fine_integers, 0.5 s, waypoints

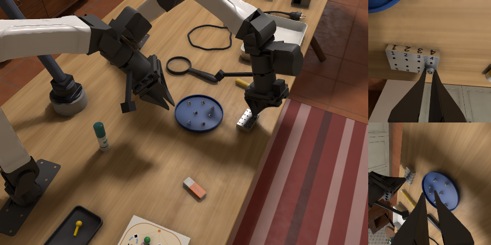R 330 -29 141, 61 20 -77, -68 -37 -63, 15. L 533 124 29, 31 -14 -94, 34 94 -3, 11. Camera 541 -538 732, -20 61 -77, 95 32 0
33000,-2888,14095,-21615,13453,-5917,1522,53256,12388,2860,4796,27627,-1230,1148

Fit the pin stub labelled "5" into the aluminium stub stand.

33000,-2885,14094,-21608,13441,-5922,1523,53116,12342,2944,4796,27640,-1232,2648
